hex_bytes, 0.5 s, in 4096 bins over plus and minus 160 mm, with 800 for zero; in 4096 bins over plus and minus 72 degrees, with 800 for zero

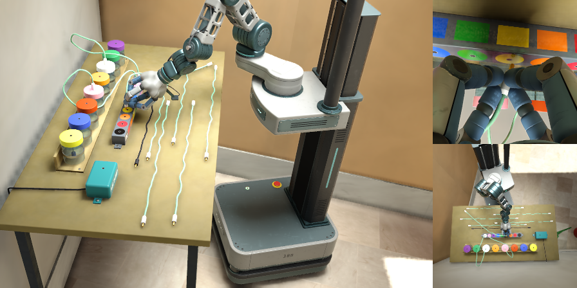R -254 973 1493, -74 67 1, -44 -47 -77, 14, tips 0 -15 155, 12 0 153, 0 19 156, -18 0 157. Base. Camera 1049, 4 61 79, 100 -6 0

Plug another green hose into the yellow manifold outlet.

82C7BF846800800800FFC800800800800800800800800800800800800800800800
